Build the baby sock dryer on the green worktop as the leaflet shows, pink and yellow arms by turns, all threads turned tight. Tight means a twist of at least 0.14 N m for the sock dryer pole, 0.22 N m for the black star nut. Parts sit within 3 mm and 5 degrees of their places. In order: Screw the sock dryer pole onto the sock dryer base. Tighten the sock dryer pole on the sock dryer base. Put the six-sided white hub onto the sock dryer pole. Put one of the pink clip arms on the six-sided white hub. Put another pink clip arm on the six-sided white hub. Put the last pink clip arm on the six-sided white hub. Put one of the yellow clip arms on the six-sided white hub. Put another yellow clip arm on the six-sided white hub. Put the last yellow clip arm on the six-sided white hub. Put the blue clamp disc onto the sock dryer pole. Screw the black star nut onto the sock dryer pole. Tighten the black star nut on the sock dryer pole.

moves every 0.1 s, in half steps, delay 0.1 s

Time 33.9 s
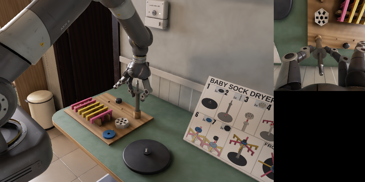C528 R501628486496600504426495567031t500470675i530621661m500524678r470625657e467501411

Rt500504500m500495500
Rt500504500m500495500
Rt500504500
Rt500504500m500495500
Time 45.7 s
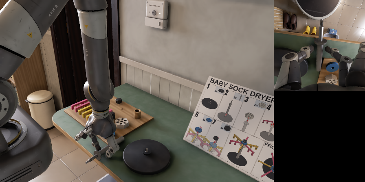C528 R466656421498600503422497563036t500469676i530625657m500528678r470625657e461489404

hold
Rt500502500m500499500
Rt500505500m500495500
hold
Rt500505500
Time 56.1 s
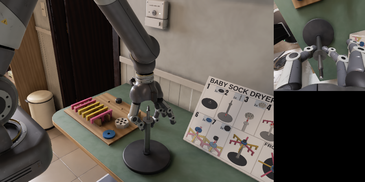C528 R509622420506600496593496536015t500480675i530595676m500518677r470595676e447477396

R507502502500608500500
R506502500500608500500
R506502498500608500500
R506502498500608500500
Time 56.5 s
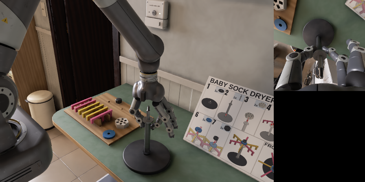C528 R510622420501600493589496455015t500480675i530595676m500518677r470595676e444482406

R505502496500608500500
R505502495500608500500
R503502495501608502500
R503502495501608502500
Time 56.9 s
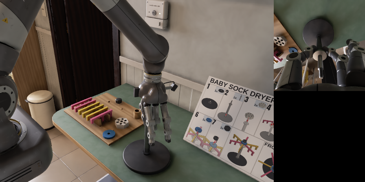C528 R510622419496600495525496403015t500480675i530595676m500518677r470595676e441487413

R500502494500610500500
R498502494500610500500
R498502494500608500500
R496502495500608500500e470540542
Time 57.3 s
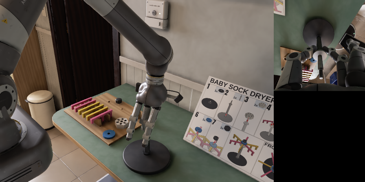C528 R511623418493600500444496417015t500481675i530595676m500518677r470595676e438493420

R495502497500608500500
R495502497500608500500
R496502499500602500500
R496502499500594500500
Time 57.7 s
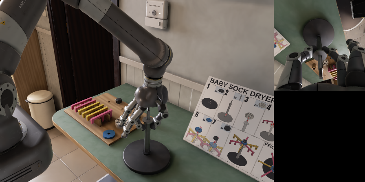C528 R510623418496600506401496487015t500481675i530595676m500518677r470595676e430502429

R496502501501578502500
R496502501501554502500
R498502501500530500500
R498502501500512500500
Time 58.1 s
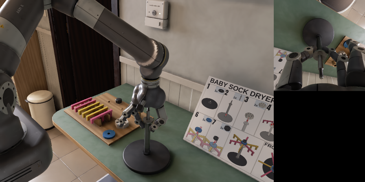C528 R509623418500600508412496547015t500481675i530595676m500518677r470595676e424510436

hold
hold
R500498500500500500500
hold
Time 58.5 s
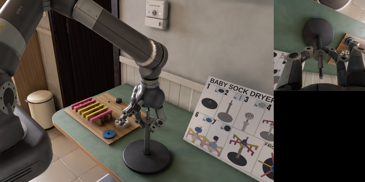C528 R509623418500600508413496550015t500481675i530595676m500518677r470595676e424510436

R500500500
hold
Rt500512496m500481493
R500502500500498500500t500503499m500495499
R498502501498496501500t500499500m500501500
Rt500498500m500502500
R501504502500490500500t500497500m500503500
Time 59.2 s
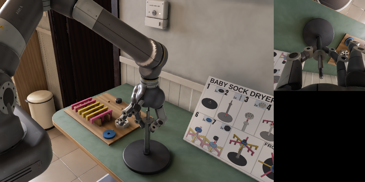C528 R509623418500600507413496549018t500479676i530595676m500520678r470595676e423510436

R501502502498464501500t500497500m500504500
R501500502498436499500t500497500m500503500
R501500502497414497500t500498499
R501500502495398497500
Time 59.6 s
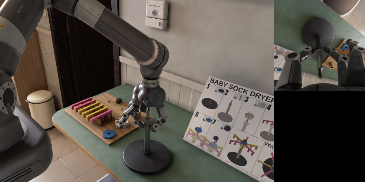C528 R509623418498600506403497524024t500476676i530595676m500523678r470595676e426507434

R501498502495394497500
R501498502496394495500
R501500502498394494500i500511494r500511494
R500500500501394496500t500499501i500517491r500517491
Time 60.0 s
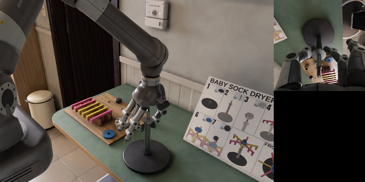C528 R509623418499600501422500437026t500475675i530595676m500524678r470595676e430495424

R502500499501394496500i500520488m500501500r500520488
R502498499499394498500i500516489r500516489
R500498500500394500500i500513490r500513490
R500500500500394500500i500510492r500510492
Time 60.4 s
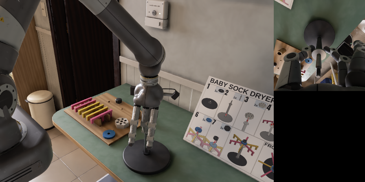C528 R509623418500600500494500400028t500474676i530616664m500524678r470616664e437487414

R502500499500394500500
R500498500500394500500
R500498500500394500500
R500500500501396502500i500501499
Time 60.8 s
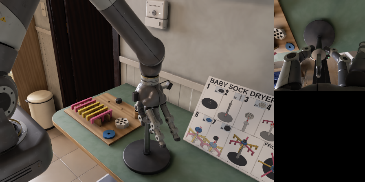C528 R510623419500600501562500421028t500473676i530624658m500525678r470624658e442482407

R501500502501394502500
R502500501500394500500
R500500500500394500500
R500500500500394500500
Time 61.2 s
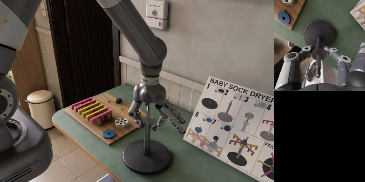C528 R510623419499600500600501492028t500473676i530624657m500525678r470624657e449479399

R500500500501394502500
R500498500501394502500
R500498500500396500500
R498500501500396500500
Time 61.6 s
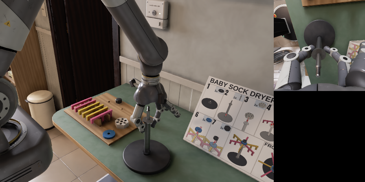C528 R510623419499600500573501569028t500473676i530624657m500525678r470624657e454477392

R498500501500394500500
R500500500500394500500e515498479
R500500500500394500500
R498500501500394500500
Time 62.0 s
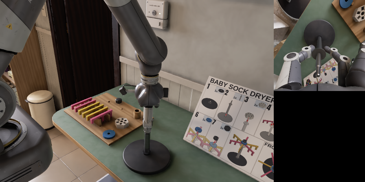C528 R510623419500600499499501600028t500473676i530624657m500525678r470624657e458477386

R499500498500394500500
R499500498500398500500
R500500500500406500500
R500500500500420500500
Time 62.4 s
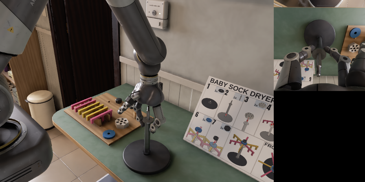C528 R509623419501600499420501560028t500473676i530624657m500525678r470624657e463476379

R499500498500442500500
R499500498500466500500
R498500501500486500500
hold
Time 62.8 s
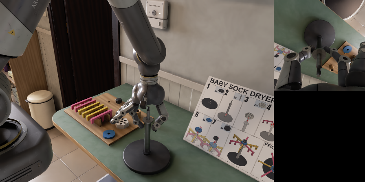C528 R509623419501600499403501526028t500473676i530624657m500525678r470624657e464476376

hold
hold
Rt500505500m500495500
R500500500500502500500
Rt500505500m500495500
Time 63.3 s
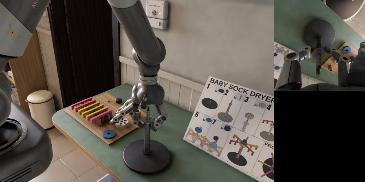C528 R509623419501600499403501525027t500474676i530624657m500524678r470624657e464476376

R500500500500502500500t500501500m500495500
R500500500501504502500m500495500
Rt500505498i500499501m500494498
R500500500500502500500t500513495i500494505m500485493r500495505
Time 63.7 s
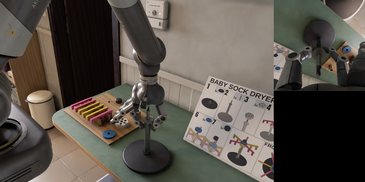C528 R509623419500600500404501527019t500476676i530624657m500519679r470624657e464477376

R500500500500506500500t500519492i500493506m500475488r500493506
R500500500500530500500t500520492i500492506m500473487r500493506
R500498500500558500500i500492506r500492506
R501498502500582500500i500492506r500492506
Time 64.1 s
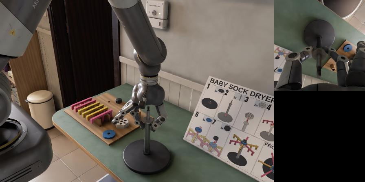C528 R509623419500600499410500543016t500479675i530617663m500518677r470618663e463477378

R501498502500598500500i500492505m500473487r500492506
R501498502499606498500i500492505r500492505e474500534
R501498502499606498500i500492505r500492505
R501498502500606500500i500492505
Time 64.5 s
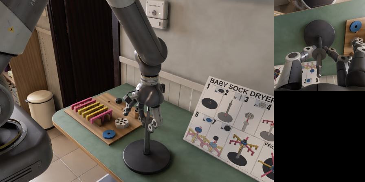C528 R509623419500600499465501594016t500479675i530607669m500518677r470608670e459477384

R500498500500606500500i500492505r500494504
R500498500500606500500i500492504r500495503
R501498502500606500500
R500498500500606500500r500499500
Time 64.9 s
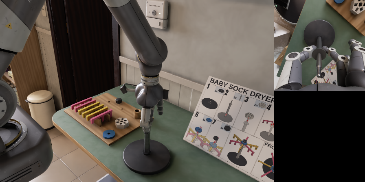C528 R510623419499600500536500593016t500479675i530599674m500518677r470602674e456477388

R500498500500606500500i500497501
R500498500500606500500r500499500e477508536
R500498500500606500500r500497501
R500498500500606500500
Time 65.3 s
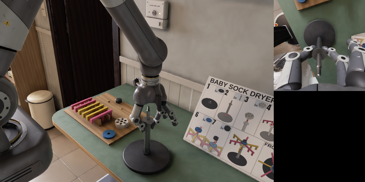C528 R510623419499600500596501527016t500479675i530595676m500518677r470600674e450478397

R500498500500606500500r500496501
R500500500500606500500
R500498500500606500500
R500498500501606502500
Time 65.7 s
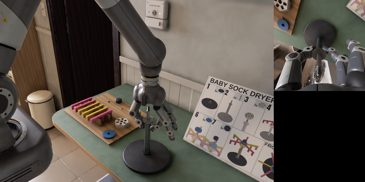C528 R510623419500600501585501447016t500479675i530594676m500518677r470595676e445481404

R500500500501606502500
R500500500500606500500
R500498500500606500500
R500498500500606500500e462534548
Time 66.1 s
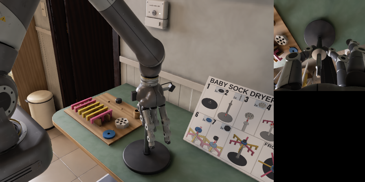C528 R509623419500600501529501404016t500479675i530594676m500518677r470595676e440484411

R500500500500606500500
R498500501500606500500
R500500500500606500500
R500500500500606500500
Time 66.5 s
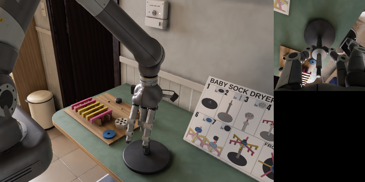C528 R509623419501600501449501414016t500479675i530594676m500518677r470595676e432492421

R498498501500606500500
R498498501500606500500
R500500500500604500500
R498500501500596500500
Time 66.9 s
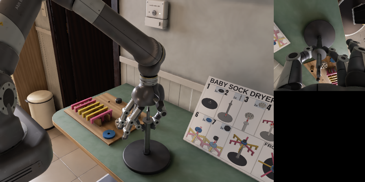C528 R509623419501600499401501490016t500479675i530594676m500518677r470595676e423507434

R498500501500584500500
R500500500500562500500e482548526
R498498501500538500500e484552525
R498498501500518500500
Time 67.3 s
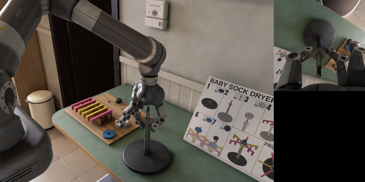C528 R509623419501600499411501545016t500479675i530594676m500518677r470595676e419518440

hold
hold
Rt500514495m500479491r500499501e497506503
R498500501500496500500t500505499m500493498r500500501e495514505
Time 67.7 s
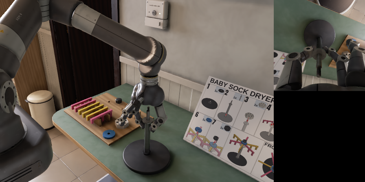C528 R509623419500600499413501550016t500479675i530594676m500518677r470595676e419520440

Rt500499500m500501500r500500499e493516506
R498500501500492500500t500498500m500502500r500500499e495514505
R500500500500468500500t500497500m500503500e501494498
R500500500500442500500t500497500m500503500r500501500e512456482
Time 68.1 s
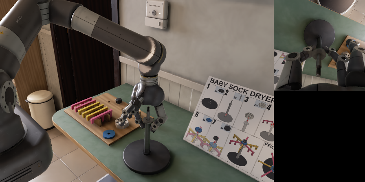C528 R509623419501600499412501547020t500477676i530594676m500519678r470594676e418523442

R499500498500418500500t500498499i500502499m500503500r500502499
R499498496500400500500
R499500498500394500500i500515492m500502500r500515492
R502500499500394500500t500499500i500517491r500519489
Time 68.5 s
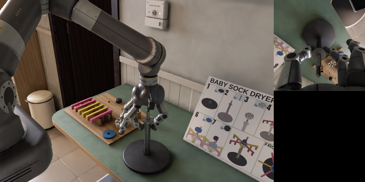C528 R509623419501600500401501489025t500474676i530595676m500522678r470596675e421511436

R501498498499394498500i500517490r500517490
R499498498500394500500i500515489m500501500r500515490
R500498500500392500500i500513490r500511492
R502500499500392500500i500510492
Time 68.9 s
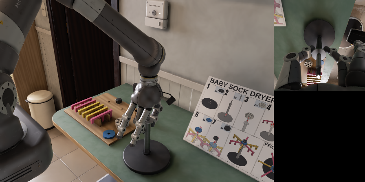C528 R509623418501600500441501419027t500474675i530614665m500524678r470616664e428499428

R502500499500394500500r500504497
R502498499500396500500
R500498500500396500500r500501499
R500500500500394500500i500501499
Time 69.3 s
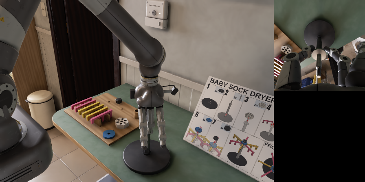C528 R510623418500600501521501402027t500474675i530624658m500524678r470625657e435489417

R500500500500394500500
R502498501500394500500r500504497
R500498500501394502500r500503497
R500500500501394502500r500504496
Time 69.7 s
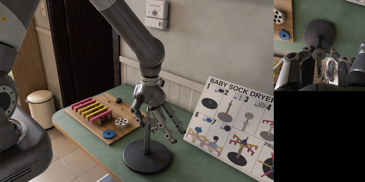C528 R510623419500600500586500449028t500474675i530625657m500524678r470621660e442483408

R500500500500394500500r500501499
R501498502500394500500
R498500501500394500500
R500500500500394500500
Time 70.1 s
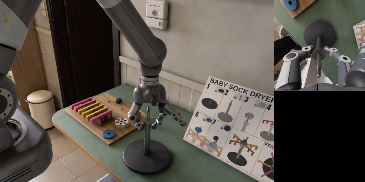C528 R510623419499600500592501540028t500474675i530625657m500524678r470625657e450479397

R500500500501396502500e518496474
R500498500500396500500
R498500501500394500500
R500500500500394500500
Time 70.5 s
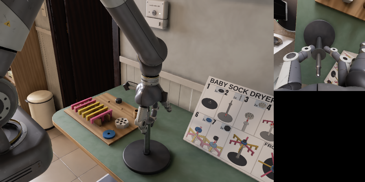C528 R509623419500600499533501594028t500474675i530625657m500524678r470625657e454477391

R500500500500394500500
R499500498500396500500
R499500498500396500500
R500500500500396500500
